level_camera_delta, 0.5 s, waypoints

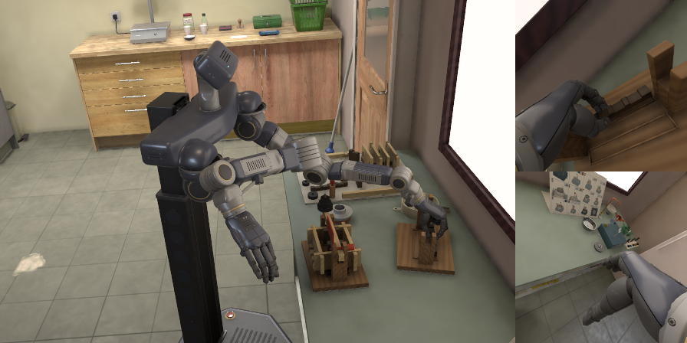R -51 790 987, 0 100 0, 64 0 -77, 96, tips 15 -12 123, 21 106 124, 4 106 125, -13 107 122, -28 104 102. L 540 1072 1444, 1 100 -9, -97 3 22, 12, tips 15 -33 124, 23 -60 125, 7 -60 125, -11 -43 56, -22 -42 51. Base. Camera 1908, -3 48 88, 100 7 0

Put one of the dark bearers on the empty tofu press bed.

R500500500 L500508503502501500488t502481493i499509497m499509496r500500500l500500500 B500500500
